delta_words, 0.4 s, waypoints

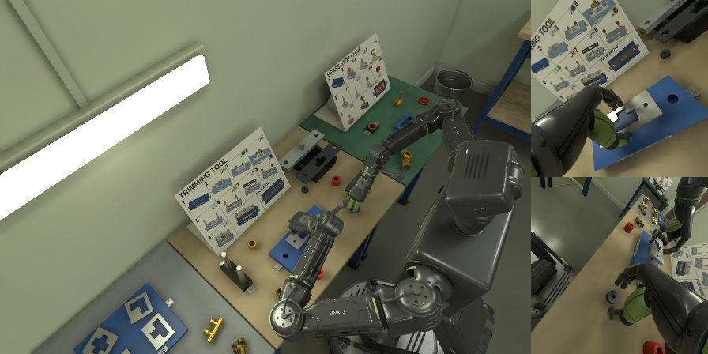R 294 1102 685, 1 100 0, -68 1 -74, 46, tips 15 16 124, 24 76 126, 6 78 125, -10 40 66, -21 39 60. L 73 1067 561, 1 100 1, 74 0 -68, 52, tips 15 -13 124, 24 -80 125, 6 -80 125, -10 -43 56, -22 -42 51. Base. Camera 1143, -5 79 60, 100 6 0

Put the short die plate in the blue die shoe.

R right 0 close 1t500500500i500501500m500500500r500500500l500500501 L right 1 down 5 tipaway 0 close 15t503464491i498518497m500518496r500501500l501500500 B500500500
